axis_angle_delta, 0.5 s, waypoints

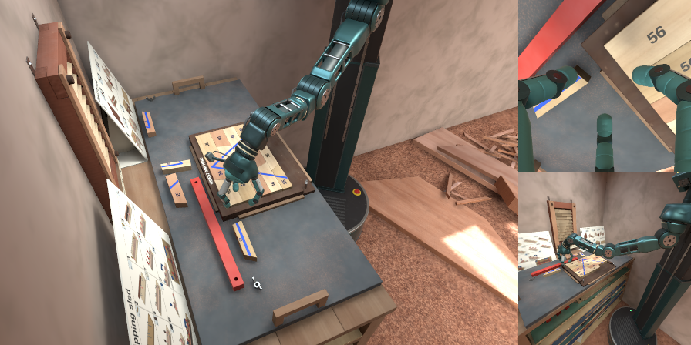R 690 -285 112, 11 -8 -99, -81 57 -14, 63, tips 0 -40 153, 35 20 153, -34 20 152. Base. Camera 1294 -94 872, -68 -15 -72, -22 98 1

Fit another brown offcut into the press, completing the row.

position: -0.1 0.0 0.1; rotation: 0.16 -0.98 0.07 0.1; gripper: 6.3; thumb: 0.0 0.0 0.0; index: 0.0 0.0 0.0; middle: 0.0 0.0 0.0
base: -0.2 0.0 -13.8
